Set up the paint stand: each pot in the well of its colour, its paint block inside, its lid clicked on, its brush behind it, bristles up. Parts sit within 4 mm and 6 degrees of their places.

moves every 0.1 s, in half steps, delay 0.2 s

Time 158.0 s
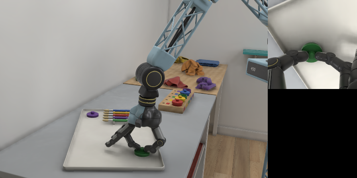C515 R513622499495600502406495533013t500479656i530617664m500516659r470620661e582459517

Ri500499501r500492506
Ri500501499m500494498r500492505
R500500500t500504499m500493497r500492505
R500494500r500492505
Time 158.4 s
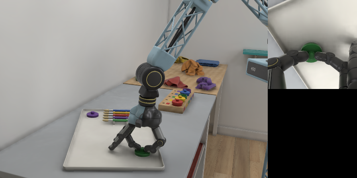C515 R513622499495600502406495533012t500480656i530606672m500515659r470611668e582459517

R500486502r500492504
R503478511
R510474525
R520472557i500505497r500495502
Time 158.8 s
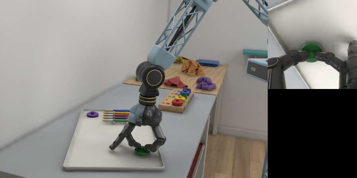C515 R513620499495600502406495533012t500480657i530603674m500515659r470600674e582458517

R531476587
R540480609500502500500
R544484619
R547486624
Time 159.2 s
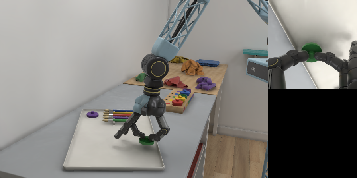C515 R517615510495600502406494533012t500480657i530605672m500515659r470596676e584450524

R547486624
R547488624
R547488624
R547488624
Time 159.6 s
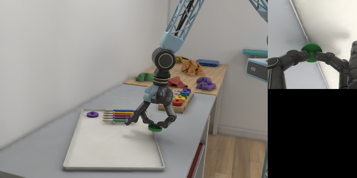C515 R528612538494600501406494534012t500480657i530607671m500515659r470595676e584440540

R547488624
R545488623
R547488624
R547486624
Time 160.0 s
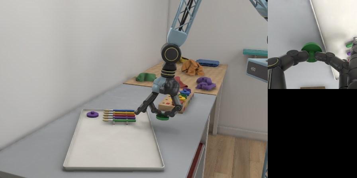C515 R538609564494600501406494533012t500480657i530607671m500515659r470595676e584433559

R547486624
R545488621
R546490619
R544488619e525486572
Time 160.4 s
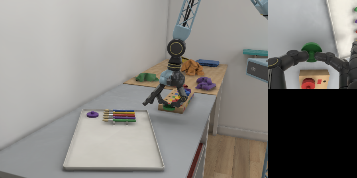C515 R547606590494600501406494533012t500480657i530607671m500515659r470595676e588428580

R545488621e526488560
R545488621502500499500e526490558
R545488621e531492566
R546486619e535492573
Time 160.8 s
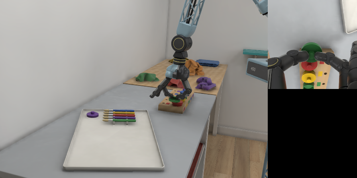C515 R557604615495600501406495533012t500480657i530607671m500515659r470595676e593425597

R546488619e538496576
R545492621e538500576
R544498617e534506575
R537512596e522514568
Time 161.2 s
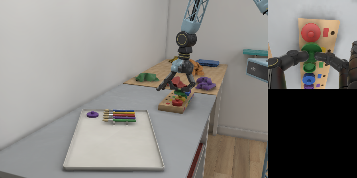C515 R566601640495600502406495533012t500480657i530607671m500515659r470595676e601424613

R527526571e505524559
R515534539e493526542
R505530514e488522524
R501518502e489514510
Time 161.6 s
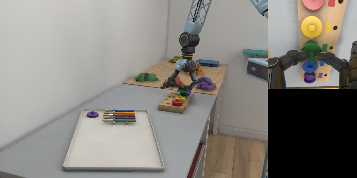C515 R573605659495600502406495533012t500480657i530607671m500515659r470595676e606426628

Re493504502
R500500500
hold
hold
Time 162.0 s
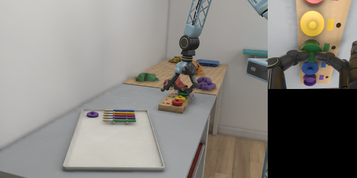C515 R573608660495600502406495533012t500480657i530607671m500515659r470595676e604430632

hold
R502502499500500508500
R505504497500500516500
R507506498500500516500
R504506499
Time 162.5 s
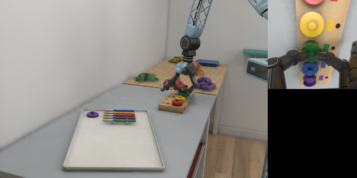C515 R573608659493600502406493533012t500480657i530607671m500515659r470595676e605429633

R499508498
R498506501
R498504501499500498500e485506492
R496506501496500493500e467506475
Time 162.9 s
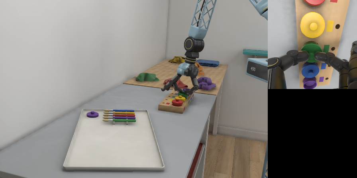C515 R574610659486599502407486533012t500480657i530607671m500515659r470595676e611430641

R494508500497500489500
R498508501497500489500
R500506500e477508486
R502504500499500496500e492504498
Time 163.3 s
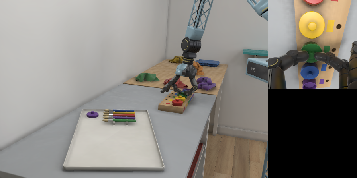C515 R573611659490600500406491533012t500480657i530607671m500515659r470595676e606432637

Re498502501
hold
hold
R500506498499500496500
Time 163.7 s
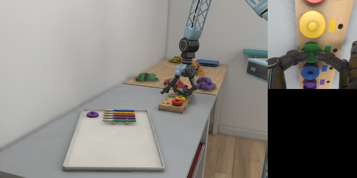C515 R573612659494600499406495534012t500480657i530607671m500515659r470595676e603432635

R499510498498500493500
R498514500498500493500
R500518500
R500522500
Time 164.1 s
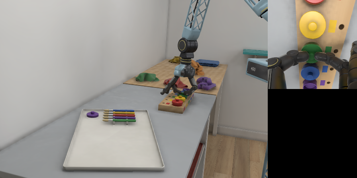C515 R573612659498600498406498533011t500480656i530607671m500515659r470595676e601433633

R500526500
hold
hold
R500512498
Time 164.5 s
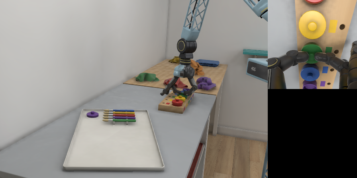C515 R573613659499600498406499534012t500480655i530607671m500515657r470595676e599434633

R500502498501500502500
R502494499502500507500
R502490499502500509500m500492498
R502490500
hold
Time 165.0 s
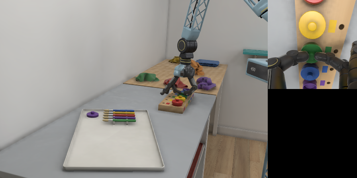C515 R573612659497600498406498534012t500480656i530607671m500515659r470595676e601433633

Rt500503499m500495498
Rt500502500i500502498m500497499r500504498
Rt500502499i500504497r500507497
Ri500506496r500509496
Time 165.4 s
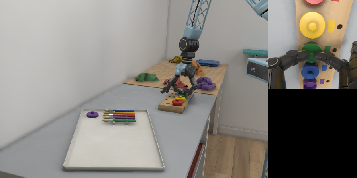C515 R573611659495600499406495533012t500479657i530607671m500514660r470595676e603432634

Rr500507496
hold
Ri500504497r500504498
R500494500
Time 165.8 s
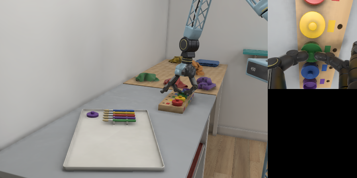C515 R573611659494600499406495534012t500479658i530609670m500514660r470602673e603432635

R500492500
R500500500
R500512498
R500518500499500496500
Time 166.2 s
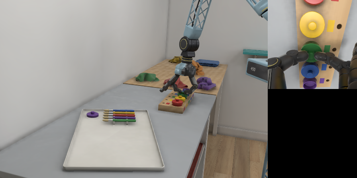C515 R573610659494600499406495534012t500479658i530613667m500514660r470607670e604431634

R500516500498500493500
R498518500498498493500m500495498
R498522500499498496500t500503500i500501499r500499500
R500528500i500499500m500494499r500497501
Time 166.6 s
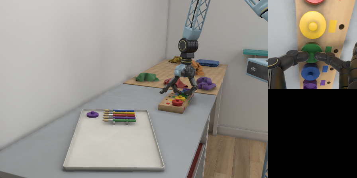C515 R573612659497600498406498534012t500479656i530613667m500515659r470607670e601433634

R500534500i500498501r500495503
R500534500t500504501i500499500m500493499r500492504
Rm500492500r500492504
Ri500503498
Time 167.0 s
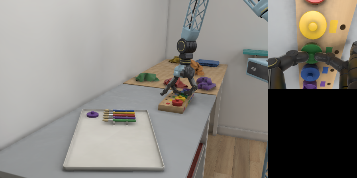C515 R573613659499600498406500533012t500479654i530607671m500515657r470604671e599434633

Rr500496502
R500530500
R500518500500500502500
R500504500501500504500
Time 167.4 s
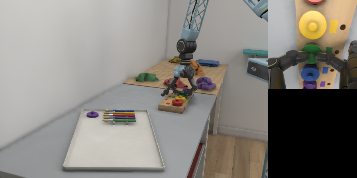C515 R573613659499600498406500533012t500479654i530604673m500515656r470596676e598435633

R502496499502500507500
R502490499502500509500i500503498m500493498
R502490500
hold
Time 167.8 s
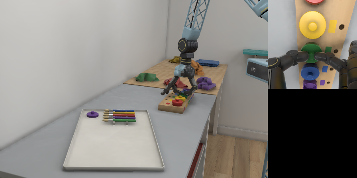C515 R573612659496600499406497533012t500479657i530605672m500514660r470595676e601433633

Rt500503499i500504497m500496498r500501499
Rt500502499i500506496r500506497
Ri500508495r500508496
Ri500509494m500496498r500509496
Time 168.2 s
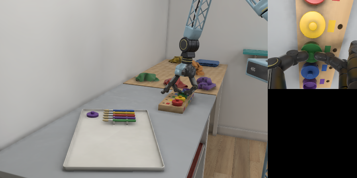C515 R573611659494600499406495533012t500479658i530605672m500514660r470595676e604432635

Rr500506497
hold
Ri500502498r500502498
hold
hold
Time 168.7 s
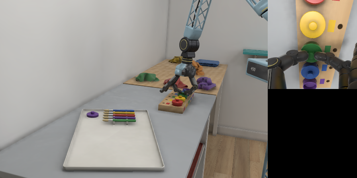C515 R573611659494600499406495533012t500479658i530613667m500514660r470605671e604432635

hold
hold
R500504500
R500508500i500504497m500497499r500501500
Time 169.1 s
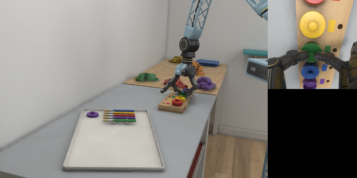C515 R573611659494600499406495533012t500479658i530609669m500514660r470606670e604432635

Rt500501500i500502499m500499500r500501500
Rt500499501i500501500m500499500r500499500
R500500498m500500499r500499500
Rt500498500m500501499
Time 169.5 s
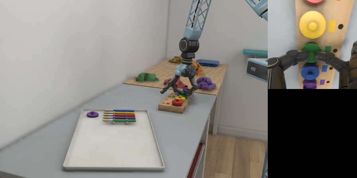C515 R573612659494600499406495533013t500479657i530610669m500515660r470607670e603432635

Rt500498500
Rt500495500m500503500
Rt500492501i500506496m500509500r500506497
Rt500491501i500508494m500508500r500510494
Rm500505500r500511492
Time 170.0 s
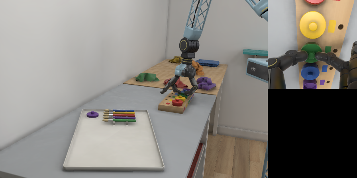C515 R573612659494600499406495533018t500476657i530609670m500518660r470606670e603432635

R498500500i500508494m500501500r500511492
R489492493t500496501i500509493m500501500r500509493
R473484485i500507494
R444482469500504500500t500501500
